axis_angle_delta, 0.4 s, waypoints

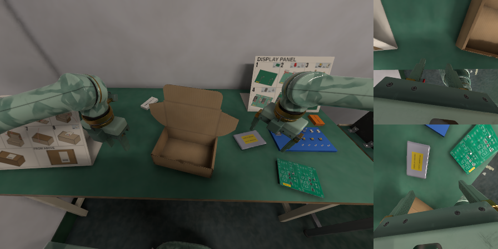R 485 -247 962, 8 -3 -100, -70 -71 -4, 109. L 393 265 967, 1 0 -100, -15 -99 0, 50. Base. Camera 155 9 1348, 68 7 -73, 11 -99 0

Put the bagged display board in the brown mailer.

right position: 11.3 0.0 -5.2; rotation: 0.12 0.16 -0.98 24.2; gripper: 11.0
left position: 0.0 0.0 0.0; rotation: 0.35 0.93 0.10 0.3
base: 0.0 0.0 0.0
